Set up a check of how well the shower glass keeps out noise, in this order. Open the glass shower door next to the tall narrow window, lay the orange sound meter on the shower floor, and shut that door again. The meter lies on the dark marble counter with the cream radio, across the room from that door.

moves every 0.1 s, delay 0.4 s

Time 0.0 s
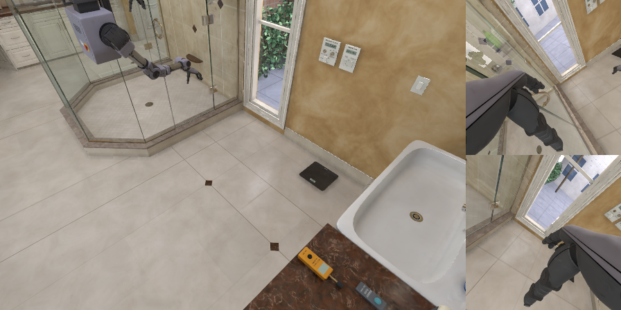C545 R411755741500600500575500566096t515488623i526605624m505606625r484606622l460602603e358691651 L312631790500600500425500434096t515512623i526395624m505394625r484394622l460398603e216579744

hold
B500496504
B501487513
B502474526
B503461539
B504450551
B505443558
B506438563
B507437565
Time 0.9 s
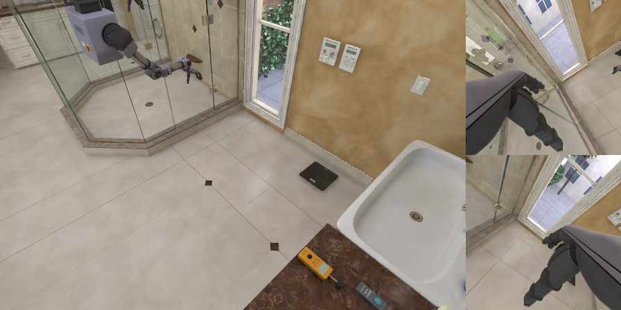C545 R411755742500600500572500570096t515488623i526605624m505606625r484606622l460602603e362691650 L309631786500600500428500430096t515512623i526395624m505394625r484394622l460398603e216580738

B507438564
B506441560
B505449552
B504458544
B503471531
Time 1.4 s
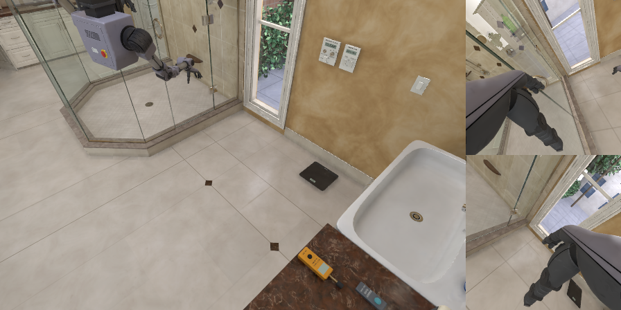C545 R409755745500600500554500584096t515488623i526605624m505606625r484606622l460602603e381691644 L300631765500600500446500416096t515512623i526395624m505394625r484394622l460398603e219580699

B501483518
B501494508
B502498509
B504495520
B507491534
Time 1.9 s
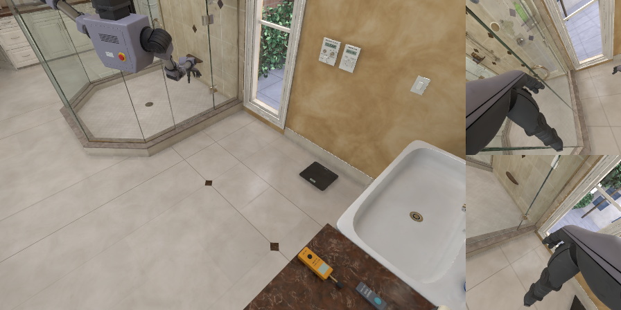C545 R408755747500600500540500592096t515488623i526605624m505606625r484606622l460602603e398691643 L297631750500600500460500408096t515512623i526395624m505394625r484394622l460398603e229580668

B510487546
B513484557
B515482566
B517481572
B518480574
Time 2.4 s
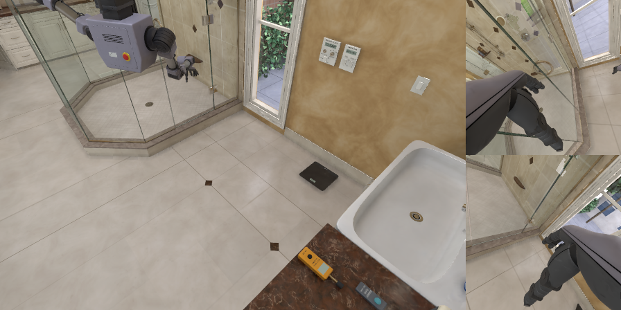C545 R401756752500600500532500595096t515488623i526605624m505606625r484606622l460602603e399691647 L290632746500600500468500405096t515512623i526395624m505394625r484394622l460398603e229580660

B518480577
B517480576
B517481574
B516482568
B514484562
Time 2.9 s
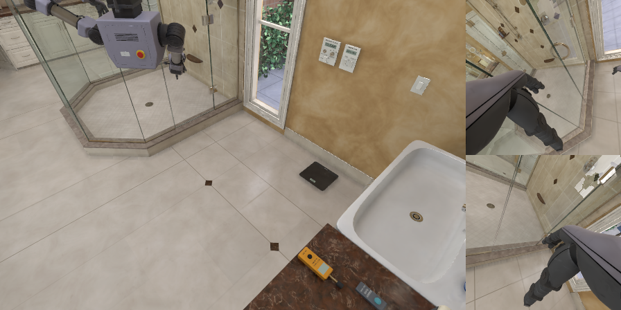C545 R373755766500600500507500600096t515488623i526605624m505606625r484606622l460602603e399691664 L268631732500600500493500400096t515512623i526395624m505394625r484394622l460398603e231580634

B512486553
B509489542
B507492531
B504495517
hold
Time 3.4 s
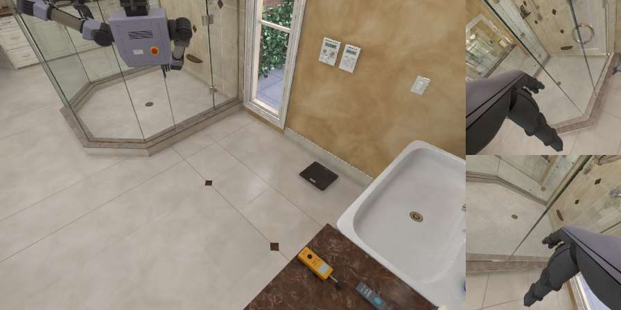C545 R343755772500600500481500598096t515488623i526605624m505606625r484606622l460602603e394691680 L250631712500600500519500402096t515512623i526395624m505394625r484394622l460398603e239580607

hold
hold
hold
hold
R500502500 L500502500
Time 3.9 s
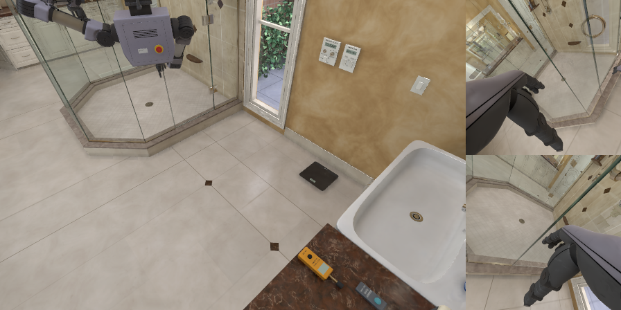C545 R333755773500600500473500596096t515488623i526605624m505606625r484606622l460602603e391691686 L245631705500600500526500404096t515512623i526395624m505394625r484394622l460398603e244580599

R500505500e500505500 L500505500e500505500
R500509500e500511500 L500509500e501509500
R500514500e500516499 L500514500e501513500
R500517500e500518500 L500517500e501517500
R500521500e500520500 L500521500e499522500
R500525500e500520501 L500525500e496528500
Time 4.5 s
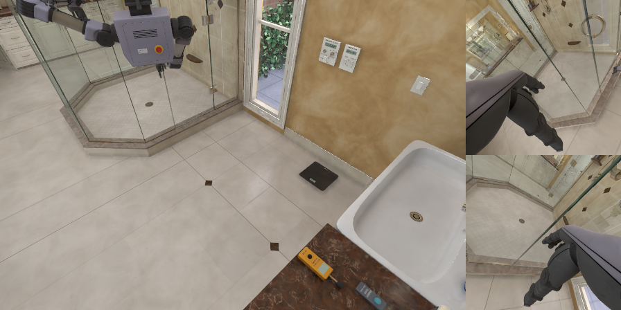C545 R333756773500600500474500596096t515488623i526605624m505606625r484606622l460602603e391692686 L245632705500600500526500404096t515512623i526395624m505394625r484394622l460398603e244581599

R500525500e500520502 L500525500e496528500
R500523500e500520501 L500523500e498525500
R500521500e500520500 L500521500e499522500
R500521500e500521500 L500521500e499522500
R500519500e500521499 L500519500e501518500
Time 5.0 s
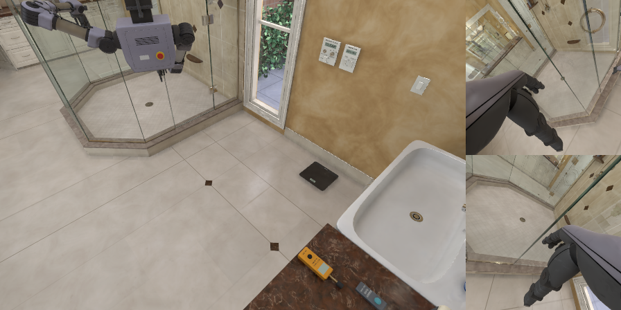C545 R333767773500600500474500596096t515488623i526605624m505606625r484606622l460602603e391701686 L245643706500600500526500404096t515512623i526395624m505394625r484394622l460398603e244591599

R500520500e500521500 L500520500e501520500
R500520500e500521500 L500520500e501520500
R500521500e500520500 L500520500e500521500
R500521500e500521500 L500520500e500521500
R500520500e500521499 L500520500e501520500
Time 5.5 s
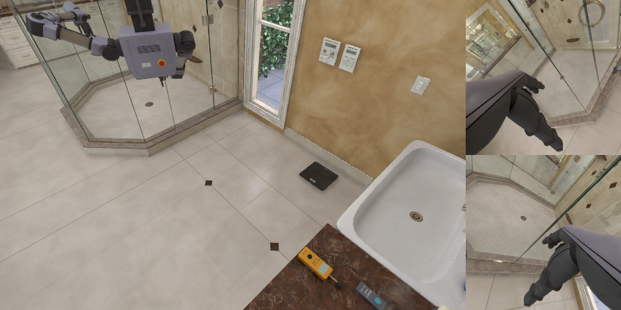C545 R333779773500600500474500596096t515488623i526605624m505606625r484606622l460602603e391712687 L245655706500600500526500404096t515512623i526395624m505394625r484394622l460398603e243604599

R500520500e500521500 L500521500e500521500
R500520500e500521500 L500520500e500521500
R500521500e500521500 L500521500e499522500
R500520500e500521500 L500520500e500520500
R500521500e500520500 L500521500e500521500
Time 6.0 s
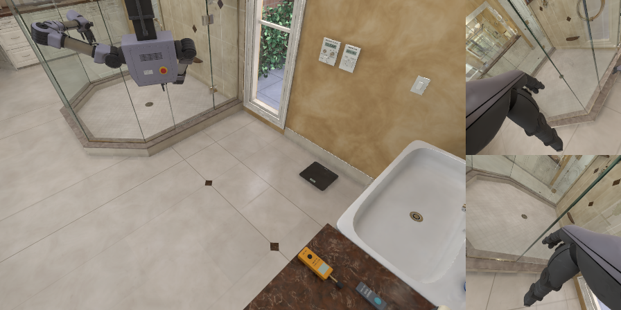C545 R334790773500600500474500596096t515488623i526605624m505606625r484606622l460602603e391723687 L245666705500600500526500404096t515512623i526395624m505394625r484394622l460398603e243615599

R500520500e500521500 L500520500e500520500
R500520500e500521500 L500521500e500521500
R500520500e500520500 L500520500e500520500
R500521500e500520500 L500520500e500520500
R500520500e500521500 L500520500e501520500
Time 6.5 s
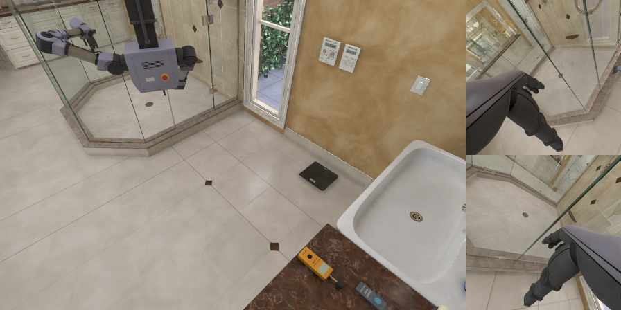C545 R333801773500600500474500596096t515488623i526605624m505606625r484606622l460602603e391735687 L245677705500600500526500404096t515512623i526395624m505394625r484394622l460398603e243626599

R500520500e500521500 L500520500e501520500
R500521500e500521500 L500520500e500520500
R500521500e500521500 L500520500e500521500
R500520500e500521500 L500521500e500521500
R500520500e500521499 L500520500e501520500
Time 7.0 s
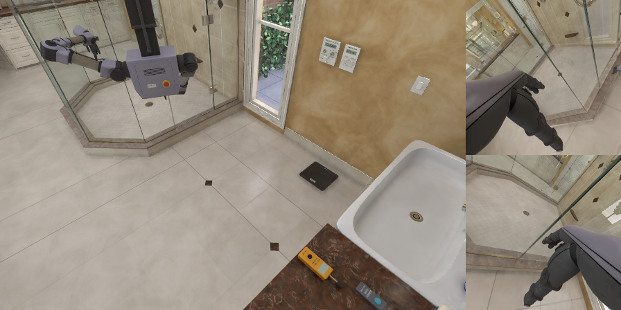C545 R334812773500600500474500596096t515488623i526605624m505606625r484606622l460602603e391746687 L245688705500600500526500404096t515512623i526395624m505394625r484394622l460398603e243637599

R500518500e500521499 L500518500e503516500
R500513500e499521498 L500513500e506510500
R499509500e499515498 L500510500e504507500
R500505500e500507499 L500505500e501504500
R500502500
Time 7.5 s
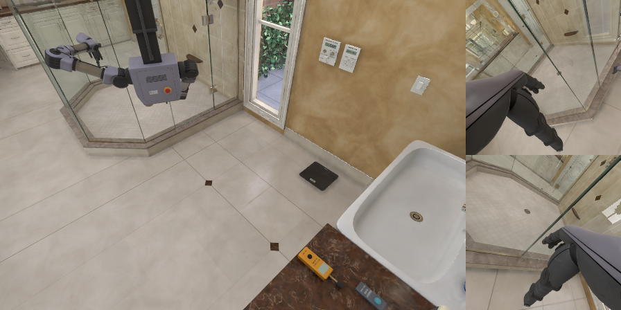C545 R334822773500600500474500596096t515488623i526605624m505606625r484606622l460602603e391757687 L245698705500600500526500404096t515512623i526395624m505394625r484394622l460398603e243648599

hold
hold
hold
R505496514505507504500t500502501i500499501m500498500r500498500l500499501
R510491528511514508500t500505501i500495501m500495500r500495500l501496502
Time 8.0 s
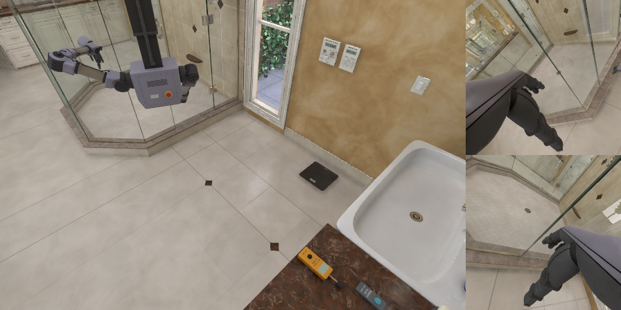C545 R333827773500600500474500596096t515488623i526605624m505606625r484606622l460602603e391763686 L245703705500600500526500404096t515512623i526395624m505394625r484394622l460398603e245651599

R515485540516518512500t500508501i499492501m500492500r501492500l501494503
R517482545520520515500t500510501i499491500m500490500r501490500l502493503
R519478543522518518500t500510500i499494499m500489500r501489500l501494503
R520473538524516520500t500511500m500489500r501489500l501494502
R520468531525511522500t500511500i500496499m500489500r501489500l501494502
R519463524526504523500t500505500i499493500m500490500r500495500l502492502
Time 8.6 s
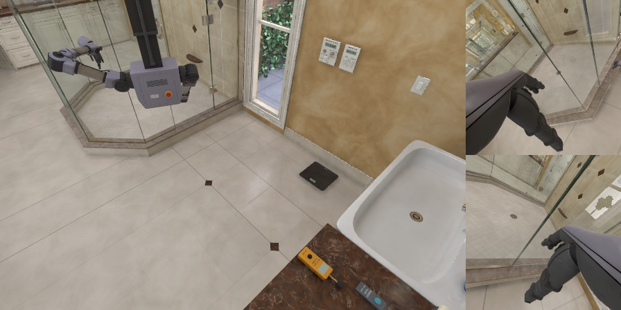C545 R337824784490598515492484598092t515493624i525598627m505602625r484601622l461598605e393763688 L245703705500600500526500404096t515512623i526395624m505394625r484394622l460398603e245651599

R516461517525492520500t500505500i499491500m500495500r500495500l502492501
R514461512524484517500t500504500i500497500m500496500r500496500
R511470506518483511500i500497500
R507478501512487506500t500503500l500499500
R505481499509489504500t500514498i499492499m500496499e510502501
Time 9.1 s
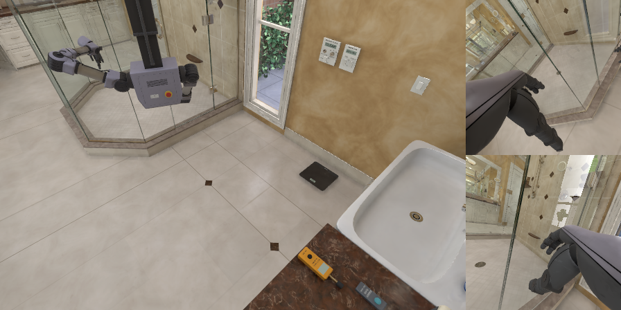C545 R346807804465574558526448581064t515508625i524589626m505585625r486585622l463588609e398766687 L245703705500600500526500404096t515512623i526395624m505394625r484394622l460398603e244651599

R505482499508489503500t500501500i500499500m500500499
R506482500508489503500t500498500i500499500m500501500
R510472501509487505500i500502500
R513455502509481508500
R512448504505481508500
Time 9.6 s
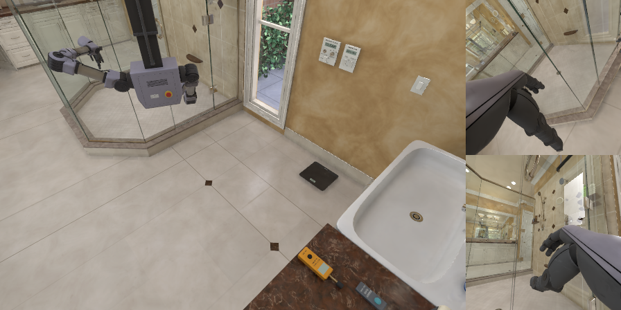C545 R350791808438546564518429568052t515514624i524582626m505581625r486582622l465582609e409768689 L245703705500600500526500404096t515512623i526395624m505394625r484394622l460398603e244651599

R509451507498485508500
R505455509493491508500
R505457509490495507500
R505456509490499507500
R505459508490501507500
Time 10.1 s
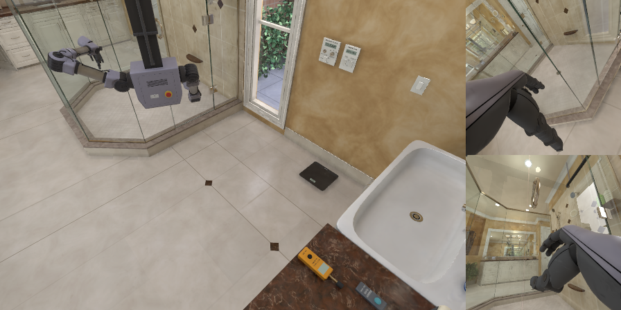C545 R355772808418530549508421561054t515513624i524581625m505581625r486581622l465582609e418766694 L246703705500600500526500404096t515512623i526395624m505394625r484394622l460398603e244652599

R505458507490502508500
R505455506489504509500
R505457505489506509500
R505455504488507510500
R504454503488509511500
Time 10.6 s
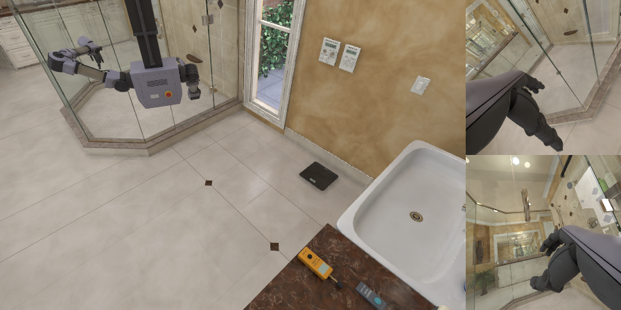C545 R357749812410525536511433574054t515513624i524581625m505581625r486581622l465582609e416763698 L245703705500600500526500404096t515512623i526395624m505394625r484394622l460398603e244651599

R504454503488511512500
R502452502487512514500
R501451501487514516500
R498452500487515517500
R495454500488515517500
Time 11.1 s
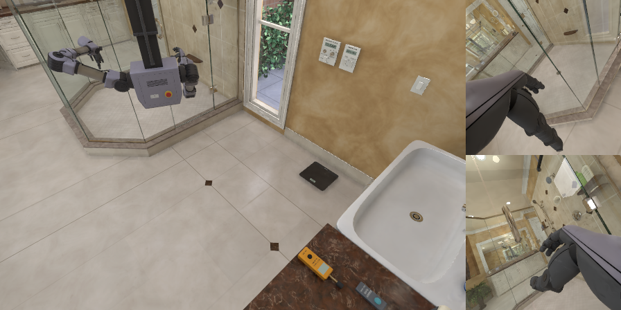C545 R360724814411518541529453583054t515513624i524581625m505581625r486581622l465582609e405760700 L245703705500600500526500404096t515512623i526395624m505394625r484394622l460398603e244651599

R492460500490514515500
R490467501492512512500
R492479501495508508500
R496490500498503504500
hold
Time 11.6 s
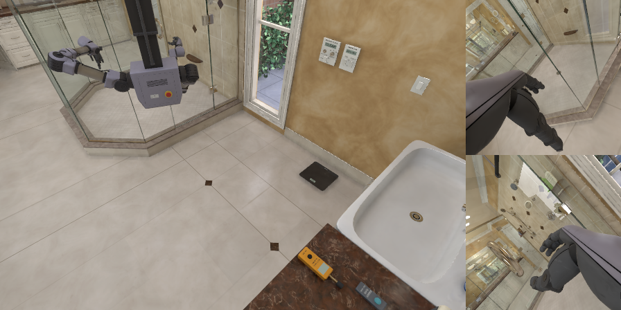C545 R361700815419506558556482581054t515513624i524581625m505581625r486581622l465582609e389750702 L245703705500600500526500404096t515512623i526395624m505394625r484394622l460398603e244651599

hold
R500501500500500500500
hold
R497500503t500503500i500498500m500498500r500498500l500498500
R487499512500501500500t500506500i500495500m500495500r500495500l501495500
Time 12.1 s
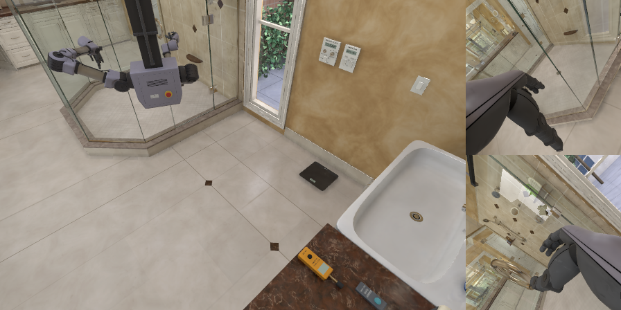C545 R359688816428500569569500572054t515513624i524581625m505581625r486581622l465582609e381742704 L245703705500600500526500404096t515512623i526395624m505394625r484394622l460398603e244651599

R476498522
R467498529500502500500t500504500i500495500m500495500r500495500l501495500
R465498531t500504500i500495500m500495500r500495500l501495500
R468498528500501500500i500495500m500495500r500495500l501495500
R475498523500501500500t500504500i500495500m500495500r500495500l501495500
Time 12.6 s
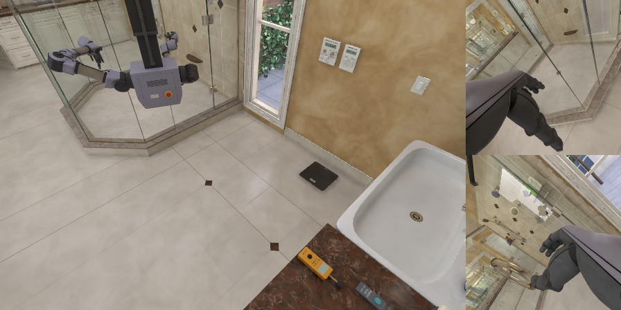C545 R355688819428500570570500572047t515516624i523578625m505578625r486579622l465579609e381741705 L246704705500600500526500404096t515512623i526395624m505394625r484394622l460398603e244651599

R481499517t500504500i500495500m500495500r500495500l501495500
R487500511499501500500t500504500i500495500m500495500r500495500l501495500
R493500506t500504500i500495500m500495500r500495500l501495500
Rt500504500i500495500m500495500r500495500l501495500
Rt500504500i500495500m500495500r500495500l501495500
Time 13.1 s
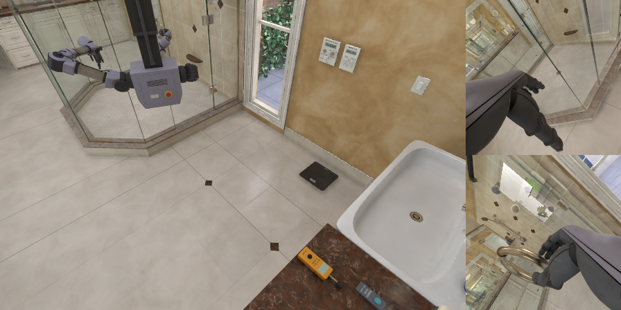C545 R339687834430500571571500570035t515521624i523571625m505571625r487571622l467571609e379724714 L245703706500600500526500404096t515512623i526395624m505394625r484394622l460398603e244651599

Rt500504500i500495500m500495500r500495500l501495500
Rt500505500i500495500m500495500r500495500l501495500
Rt500505500i500495500m500495500r500495500l501495500
Rt500505500i500495500m500495500r500494500l501495500
Rt499505500i500495500m500495500r500494500l500499500
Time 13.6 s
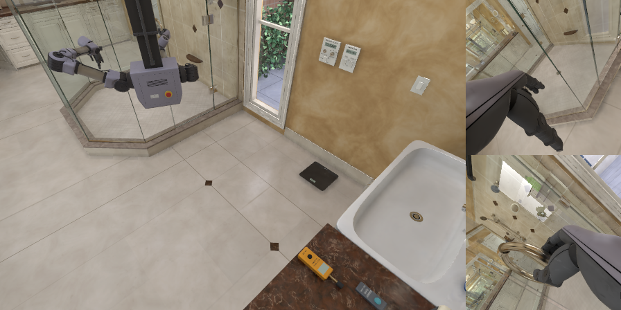C545 R336687836430501572572500570021t515527624i522563625m505563625r488564622l468564609e379719716 L245703705500600500526500404096t515512623i526395624m505394625r484394622l460398603e244651599

Rt499505500i499495500m500495500r501494500
Rt500505500i499494500m500495500r500499499
Rt500505500m500495500r500500499
Rt500505500
Rt500505500i500498499
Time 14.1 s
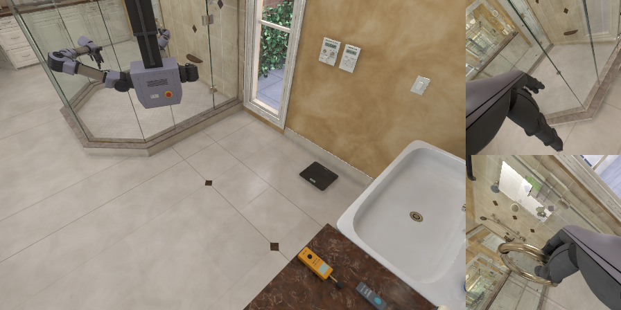C545 R337687836430501572572500570007t515534625i521556626m505556625r488556622l469559610e379719716 L245703705500600500526500404096t515512623i526395624m505394625r484394622l460398603e244651599

Rt501510497i499491497m500498499r500498499l500498500
Rt503525488i499483493m500495496r500496499l500497499
Rt506537478i498477489m500491494r500494498l500496499
R501500499t506537478i498476488m500491495l500495499
R505499495501500501500t506534480r500494498l500496499
R510499491i498477488l500496499
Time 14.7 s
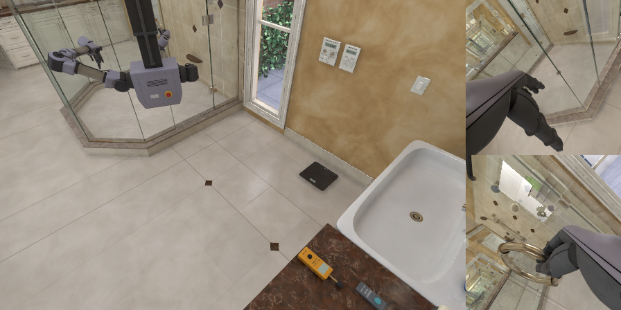C545 R337687836430501572572500570000t515538625i521553626m505550625r488556622l469560610e379719716 L245703705500600500526500404096t515512623i526395624m505394625r484394622l460398603e244651599

R514499488501501500500l500496499
R518499485l500496499
R524499481500502501500r500495498l500497499
R532499476500503501500
R543499471500503500500
R552499468500504500500
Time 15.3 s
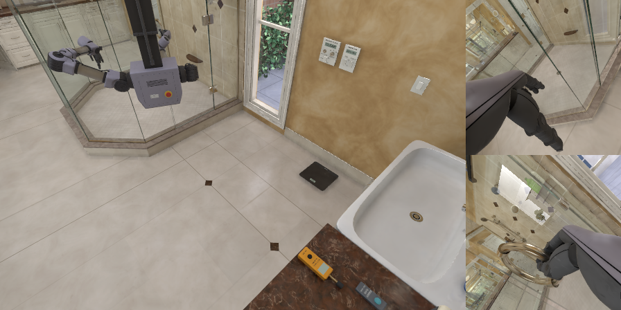C545 R339687834431500572572500569000t515543623i521551625m505547623r489553621l469559609e379723714 L245703706500600500526500404096t515512623i526395624m505394625r484394622l460398603e244651599

R558499468500505500500
R560500470500506500500t505531482i498476487r500495498l499498500
R561500473500506500500i498476487r500497499l499499500
R560500476500506500500l499499500
R559500479500506499500t506531482
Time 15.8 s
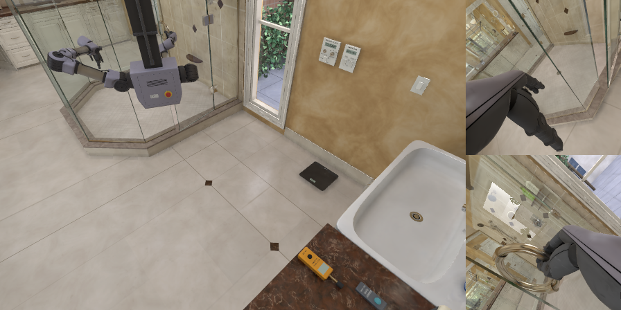C545 R356687822434499575575500566000t515544622i521552625m505547623r489552621l470558609e380738706 L245703705500600500526500404096t515512623i526395624m505394625r484394622l460398603e244651599

R559500482500506499500t506530483r500499500
R560500485500506500500i498475487
R562500487500505500500
R564500489500505500500r500499500
R565500491501506500500t506529484
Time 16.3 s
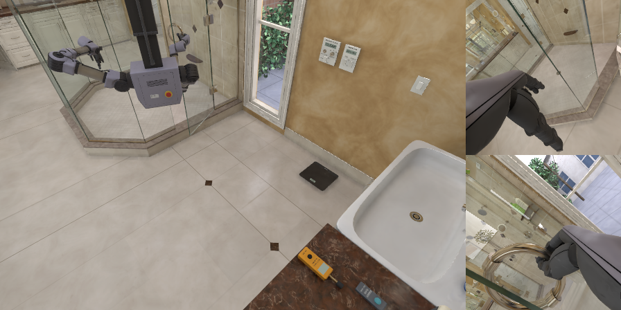C545 R388687808442500582582500558000t515545622i521551625m505548624r489548620l470557609e392751703 L246703706500600500526500404096t515512623i526395624m505394625r484394622l460398603e244652599

R565500495501505500500
R564500497500504500500i498474486r500499500
R564501500500504500500
R564501502500504500500i498473486
R564501506r500499500
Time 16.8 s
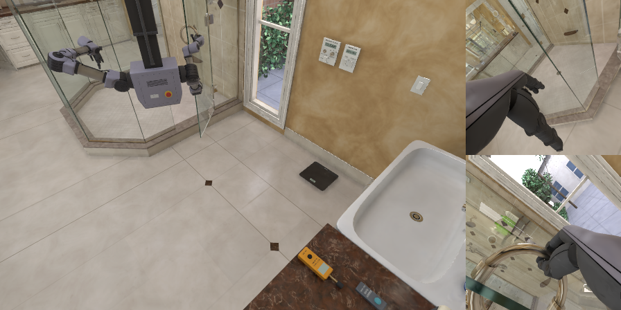C545 R421687803449499586586500551000t515546622i521552626m505548624r489547620l470557609e424757706 L245703706500600500526500404096t515512623i526395624m505394625r484394622l460398603e244652599

R566500509
R566500512500501500500
R565501515500500500500r500499499
R565501519500498500500
R563500521500497500500
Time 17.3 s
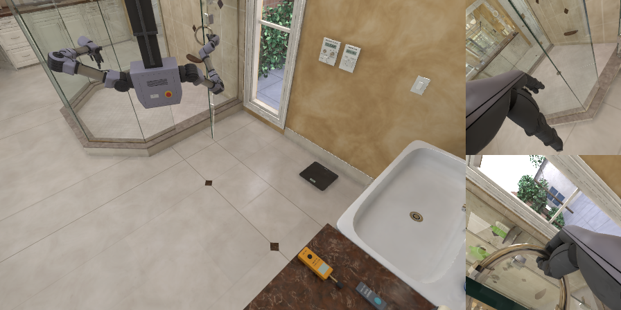C545 R453687805453500588588500547000t515546622i521552626m505548624r489546620l470557609e469748697 L245703706500600500526500404096t515512623i526395624m505394625r484394622l460398603e244652599

R562500524500497500500
R560500525500497500500
R554501524500497500500t506533480i498476488
R544501521500498500500
R534501515501499500500
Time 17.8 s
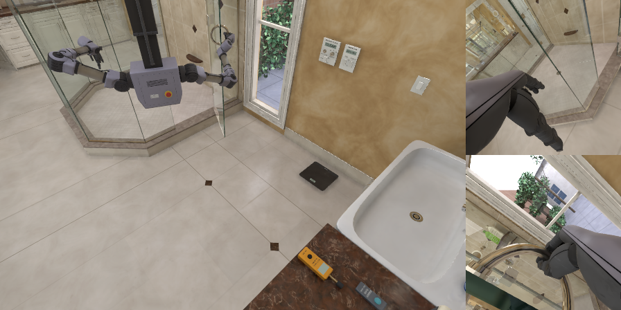C545 R485687814449500586586500551000t515545622i521552626m505548624r489544619l470557609e490730690 L245703706500600500526500404096t515512623i526395624m505394625r484394622l460398603e244652599

R526501511500499500500m500492495
R522501508500500500500t506531481
R521501507500500500500
R521501507
R517501505500501500500
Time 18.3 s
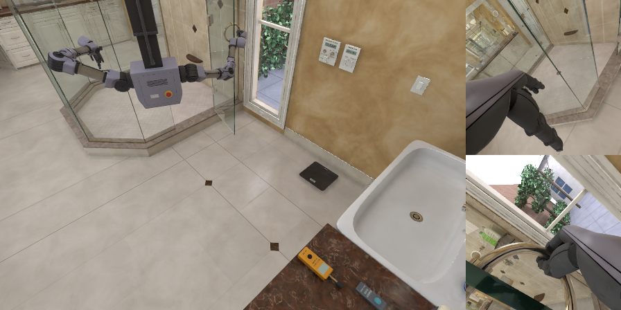C545 R507687827442499581581500558000t515547622i521553626m505548624r489544619l470557609e484721704 L245703706500600500526500404096t515512623i526395624m505394625r484394622l460398603e244651599

R512501502500501500500
Ri498474487
hold
hold
R507501496t504523488i498481492m500494497
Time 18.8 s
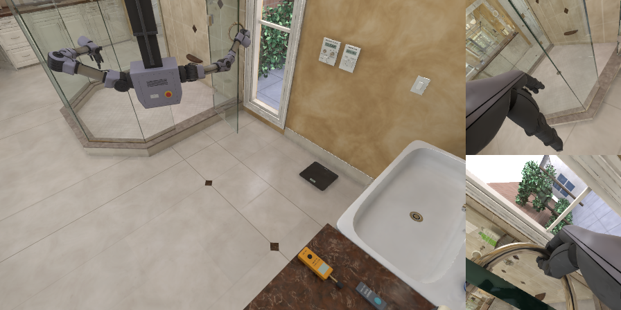C545 R514687832440499580580500560000t515547622i521553626m505548624r489544619l470557609e478709713 L245703706500600500526500404096t515512623i526395624m505394625r484394622l460398603e244651599

R507501495t501507497i500494498m500498499
Rt500499500i500501500m500501500
Rr500501500l500501500
Rm500501500r500502500l500502500
Rt499501499i500500499m500501500
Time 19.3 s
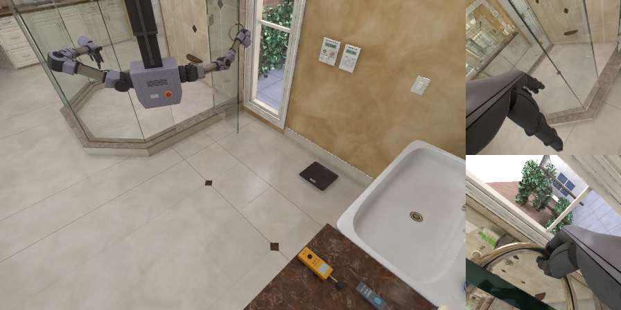C545 R515687833439500579579500561000t515547622i521553626m505548624r489544619l470557609e478707714 L245703706500600500526500404096t515512623i526395624m505394625r484394622l460398603e244651599

Rt499499499i500502499m500504500r500504500l499504500
R503501499t499492500i501507498m500509500r499509501l498507500
Rt499484501i501512499m500512501r499514502l498509501
R502501499t499479502i501511500m500515502r499516502l498511501
R506500493t500483502i501510501m500514502r498517502l497512501
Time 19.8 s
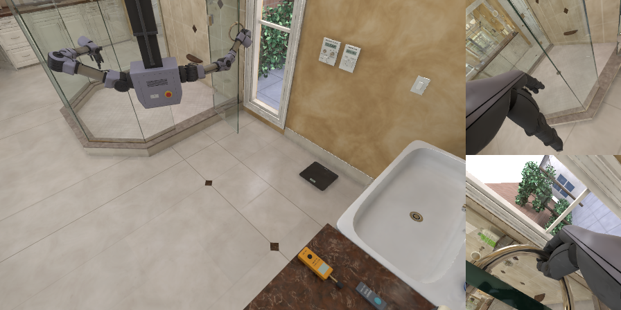C545 R516687831440500580580500560000t516543622i521556627m505549624r489546619l470558609e479708713 L245703706500600500526500404096t515512623i526395624m505394625r484394622l460398603e244651599

R512499485499501500500t500488501i501509500m500513501l497512500
R519499476t501490500i501510500m500512500r499512501l498510500
R523500471499501499500t500490500i501511500m500512500r499513500l498512500
R531501469496501492500t500488500i501511500m500512500r499513500l498508500
R538502469491502485500t500488500i501511500m500512500r499514500l498507499
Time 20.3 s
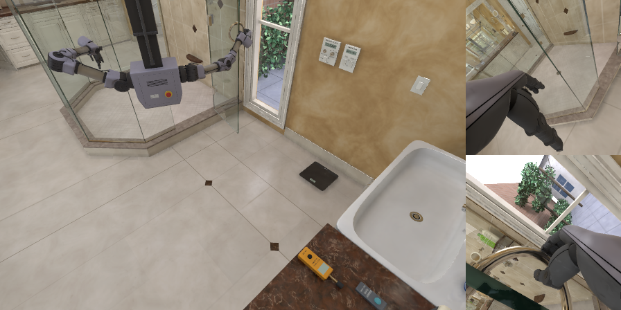C545 R518687830440499580580500560029t514523624i522568625m505566625r488564621l467572610e480709711 L245703706500600500526500404096t515512623i526395624m505394625r484394622l460398603e244651599

R535504472487501481500t500488500i501511500m500511500r499512500l498509497
R525507474483498478500t500489500i501511500m500511500r499512500
R513510474481493478500t500489500i501511500m500511500r499511500l498508497
R504510473481490479500t500493500l498507497
R494509474482487481500t500497500
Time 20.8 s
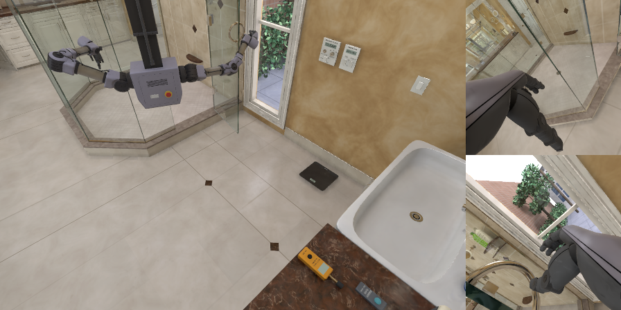C545 R532688815444512582582495557062t515507624i524585625m505585626r486584622l463588610e492709698 L245703705500600500526500404096t515512623i526395624m505394625r484394622l460398603e244652599

R487507473482484481500l500502499
R480506474483481482500
R475505475485480483500l500499501
R471504476486479484500
R468505476487478484500
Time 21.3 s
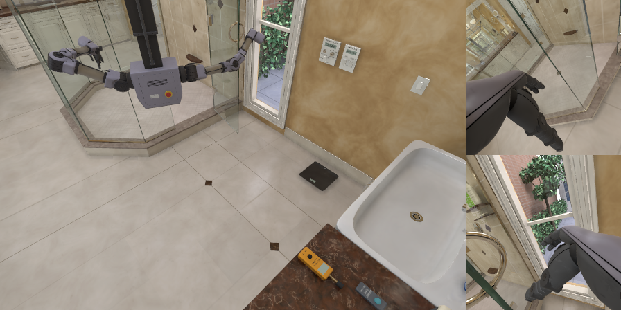C545 R538694800447558563569486571091t515493624i525599625m505599626r485599622l461599605e495702697 L245703705500600500526500404096t515512623i526395624m505394625r484394622l460398603e244651599

R465507479488477485500
R464510480489476486500
R462514483490474486500
R462518485491473487500
R463524488493473489500
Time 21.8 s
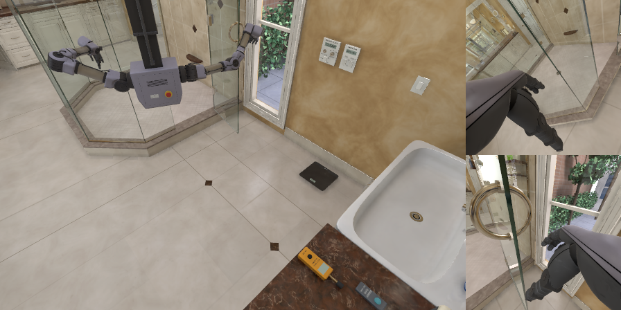C545 R525698785455586524535492593090t515494624i525599625m505599626r485599622l461598605e495701697 L245703705500600500526500404096t515512623i526395624m505394625r484394622l460398603e244651599

R463529490495472491500
R467535494498471494500
R470540500501470496500
R475546507506471498500
R480549512510473500500
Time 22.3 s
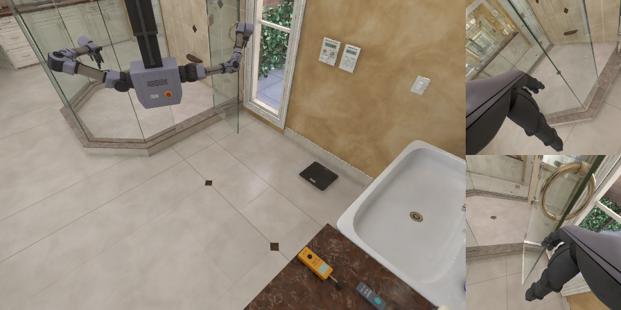C545 R507706775476597491488506599090t515494624i525599625m505599626r485599622l461598605e495705695 L245703706500600500526500404096t515512623i526395624m505394625r484394622l460398603e244651599

R483547514511476499500
R483543514511479496500
R481533510508482495500
R482524506505486495500
R489512503503492497500
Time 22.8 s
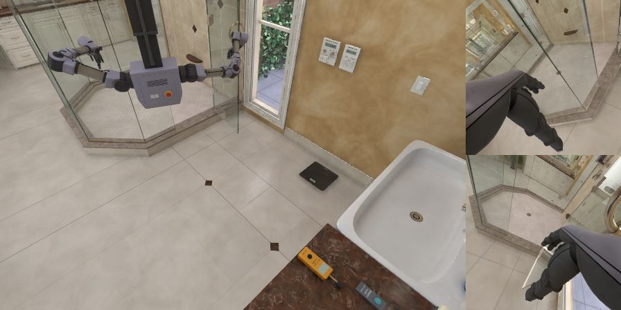C545 R493729776491599489440504580090t515494624i525599625m505599626r485599622l461598605e496713692 L245703705500600500526500404096t515512623i526395624m505394625r484394622l460398603e244651599

hold
hold
hold
hold
B499498497
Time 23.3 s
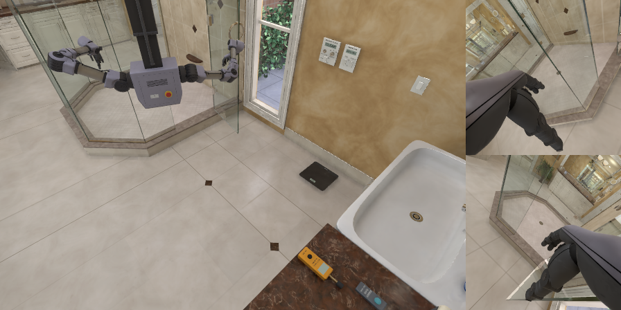C545 R485744781500600500419500559090t515494624i525599625m505599626r485599622l461598605e492722694 L245703705500600500526500404096t515512623i526395624m505394625r484394622l460398603e244651599

B498495492
B497491485
B496486479
B494482473
B493479468
